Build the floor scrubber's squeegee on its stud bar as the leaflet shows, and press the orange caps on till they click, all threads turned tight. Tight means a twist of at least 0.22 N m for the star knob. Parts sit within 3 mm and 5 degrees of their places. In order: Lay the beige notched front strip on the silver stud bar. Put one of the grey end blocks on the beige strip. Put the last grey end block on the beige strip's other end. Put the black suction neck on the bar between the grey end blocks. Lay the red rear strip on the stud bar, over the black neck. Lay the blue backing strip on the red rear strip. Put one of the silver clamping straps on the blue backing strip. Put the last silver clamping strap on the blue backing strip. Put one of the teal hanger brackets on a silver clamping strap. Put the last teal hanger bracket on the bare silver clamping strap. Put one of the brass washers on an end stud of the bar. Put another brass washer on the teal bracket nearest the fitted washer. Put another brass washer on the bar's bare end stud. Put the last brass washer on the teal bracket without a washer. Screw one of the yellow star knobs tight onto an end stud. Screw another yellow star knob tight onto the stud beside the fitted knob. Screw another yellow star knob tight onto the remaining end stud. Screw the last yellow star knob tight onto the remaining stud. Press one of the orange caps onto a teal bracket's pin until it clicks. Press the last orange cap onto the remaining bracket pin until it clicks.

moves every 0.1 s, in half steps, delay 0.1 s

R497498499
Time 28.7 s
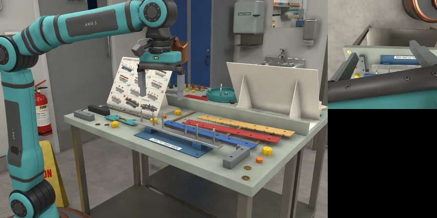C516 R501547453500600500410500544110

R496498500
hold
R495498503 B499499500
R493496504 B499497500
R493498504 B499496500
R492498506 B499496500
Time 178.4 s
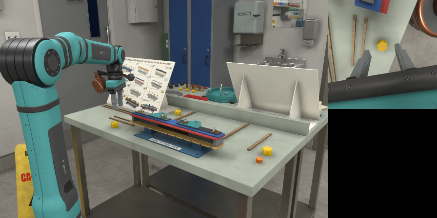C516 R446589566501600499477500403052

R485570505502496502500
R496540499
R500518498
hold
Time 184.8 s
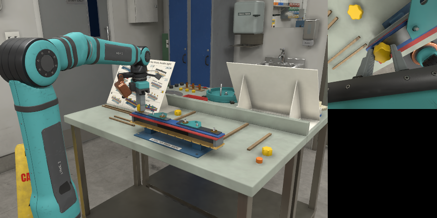C516 R475587557500600500534500406035

R500500498500648500500
R500500496500648500500
R501500496499648498500
R501500497499648498500
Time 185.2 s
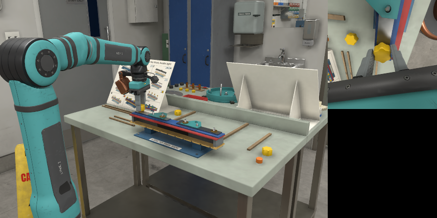C516 R475587557500600500454500411035

R500498497500648500500
R501498496500650500500
R500498496500650500500
R501498496498650499500
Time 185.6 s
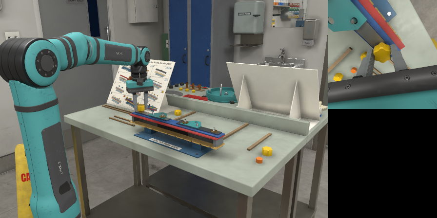C516 R475587557500600500403500475035

R500498496498648500500
R499498496500648500500
R499498496500648500500
R499498496500648500500
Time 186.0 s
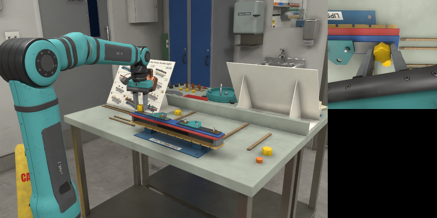C516 R475587557500600500416500555035

R500498497500648500500
R499498497500648500500
R499498497500648500500
R499498496500648500500
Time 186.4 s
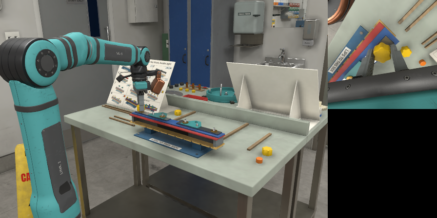C516 R475587557500600500485500599035

R500498496500648500500
R499498496500648500500
R499498498500648500500
R500498497500648500500
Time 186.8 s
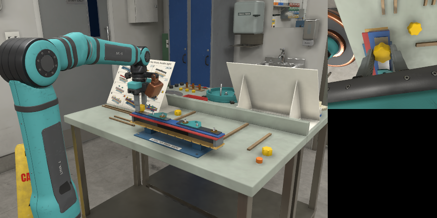C516 R475587557500600500563500577035

R500498497500648500500
R499498497500640500500
R501498498500600500500
R500498498500556500500
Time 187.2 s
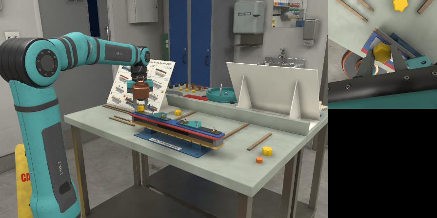C516 R475588557500600500600500505035

hold
hold
hold
hold
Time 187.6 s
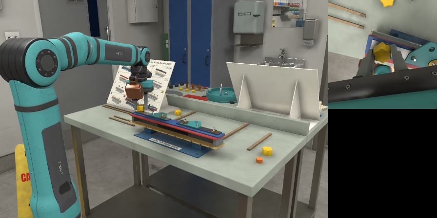C516 R475588557500600500598500481035

R500498498500500500510
R500498498500500500509
hold
hold
R500498498500474500500
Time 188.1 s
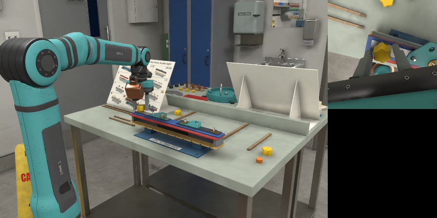C516 R475588557500600500598500481044

R500498498500430500500
R500498498500390500500
R500496498502366500500
R498496498502356500500
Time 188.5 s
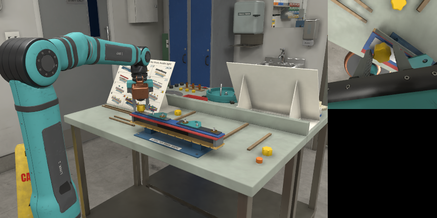C516 R475588557500600500598500520044

R499498497500354500500
R499498497500352500500
R498498499500354500500
R499498498502352499500
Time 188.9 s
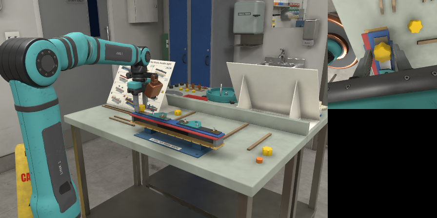C516 R475588557500600499552501586044

R499498498502354499500
R500498498502354500500
R500498498500354500500
R500498498500354500500
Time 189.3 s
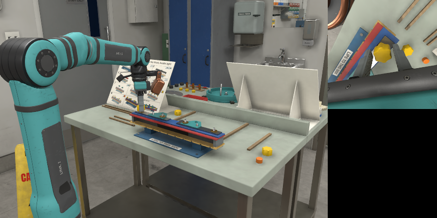C516 R475588557500600500482500598044

R499498497500352500500
R498498499500352500500
R499498499500352500500
R499498498500354500500
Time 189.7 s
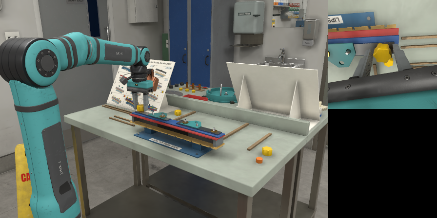C516 R475588557500600500410500543044

R499498498501354502500
R500498498500354502500
R500498498500354502500
R501498498500354500500
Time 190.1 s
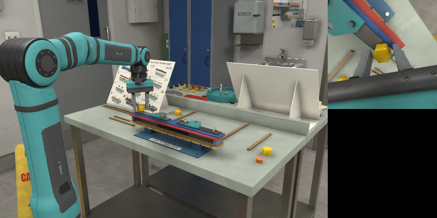C516 R475588557500600500407500462044

R499498497500354500500
R498498499500352500500
R499498498500352500500
R500498500500354500500
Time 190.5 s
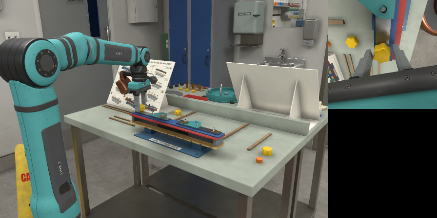C516 R475588557500600500466500406044

R500498498500354500500
R500498498500354500500
R500498498500354500500
R499498497500378500500
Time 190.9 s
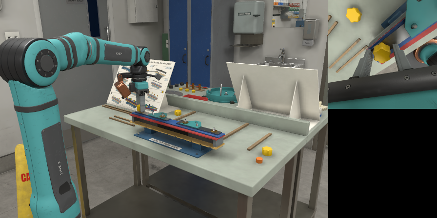C516 R475588557500600500546500411044

R498498499500422500500
hold
hold
R500498497500498500460
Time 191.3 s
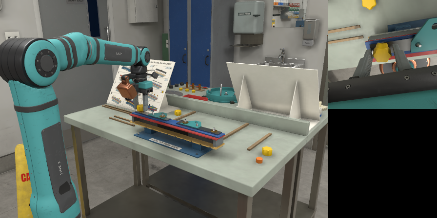C516 R475588557500600500580500440044

R500496497500500500460
R500496497500500500465
hold
R500496497500526500500
R500496497500570500500
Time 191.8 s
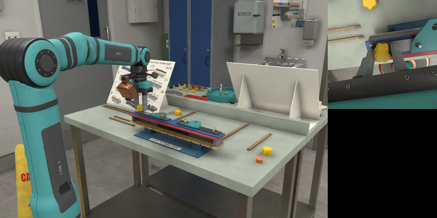C516 R475588557500600500580500440035

R500496497500612500500
R500496497500636500500
R500496497500646500500
R501496498500648500500
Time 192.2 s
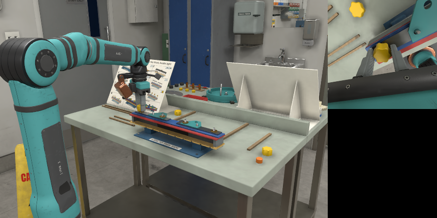C516 R475588557500600500543500410035

R500496498500650500500
R500496496500650500500
R501496496500648500500
R501496497500648500500
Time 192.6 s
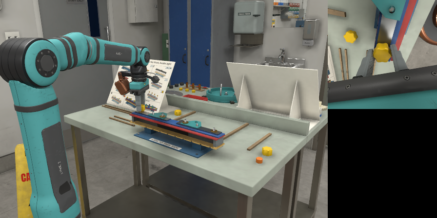C516 R475588557500600500461500408035

R501496497500648500500
R500496497500650500500
R500496496500650500500
R499496496500650500500
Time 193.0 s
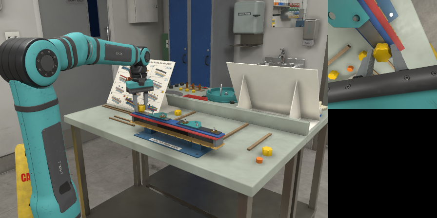C516 R475588557500600500406500466035

R501496496500648500500
R500496496500648500500
R499496496500648500500
R500496496500650500500
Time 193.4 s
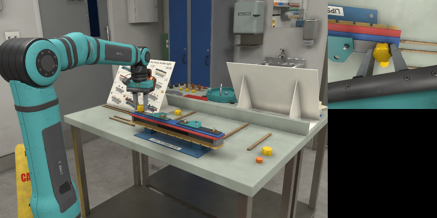C516 R475588557500600500412500547035

R499496496500650500500
R500496497500650500500
R499496497500648500500
R499496498500648500500
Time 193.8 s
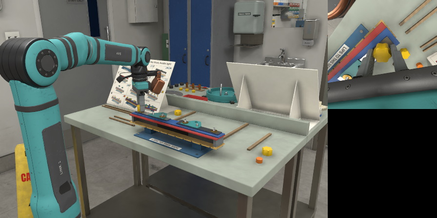C516 R475588557500600500466500594035

R498496496500648500500
R499496496500648500500
R499496498500648500500
R499496498500648500500
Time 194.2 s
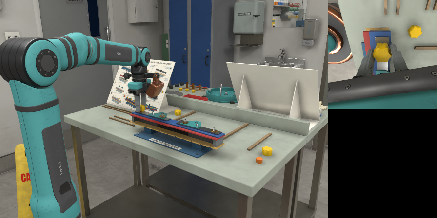C516 R475588557500600500548500588035

R500496497500646500500
R499494497500646500500
R499494497500622500500
R500494498500578500500
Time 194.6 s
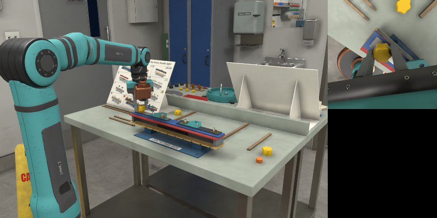C516 R475588557500600500597500524035

R500494498500536500500
hold
hold
hold
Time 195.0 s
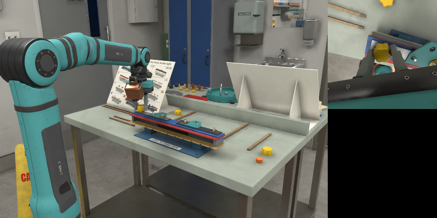C516 R475588557500600500598500480035

R500494498500500500510
R500494498500500500509
hold
hold
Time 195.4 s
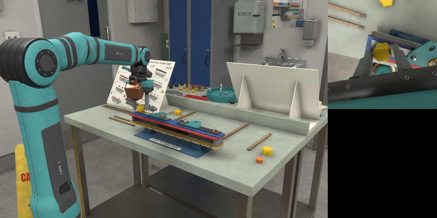C516 R475587557500600500598500480044

R500500498500492500500
R500500498500454500500
R500498498500410500500
R500498498500374500500
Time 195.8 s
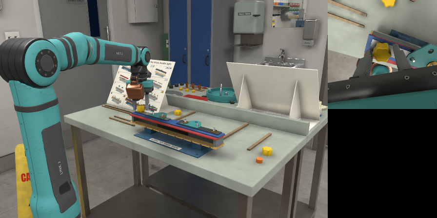C516 R475588557500600500599500486044

R500498498500358500500
R498498498500354500500
R499498497500354500500
R498498499501354498500
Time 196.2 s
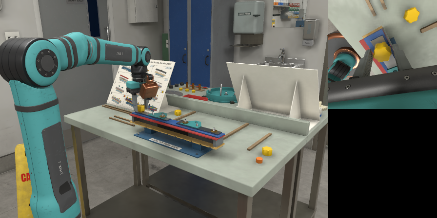C516 R475588557499600500576501565044

R499498499501352499500
R499498498502352499500
R499498498500352500500
R500498498500354500500
